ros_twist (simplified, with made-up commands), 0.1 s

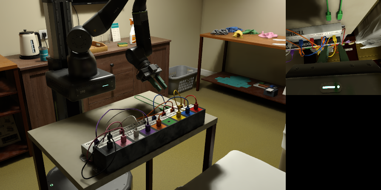R 416 215 116, 82 5 -57, -3 100 5, 28. Base. Camera 1253 -632 566, -70 61 -38, 66 75 0

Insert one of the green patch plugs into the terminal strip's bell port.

twist: {linear: {x: 0.002, y: -0.001, z: -0.115}, angular: {x: -0.11, y: 0.04, z: -0.07}}
gripper: {position: 0.028}
cmd_vel: {linear: {x: 0.000, y: 0.000}, angular: {z: 0.00}}
